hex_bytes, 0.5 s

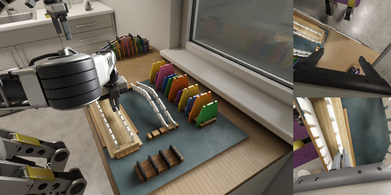R -148 458 532, 0 100 3, 89 -1 46, 6. L -371 234 774, 0 100 0, -64 0 77, 110. Base. Camera 528, -3 61 79, 100 5 0

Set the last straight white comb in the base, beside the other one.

8157FF8948057CB7F9FFF800800800800800800000800800800
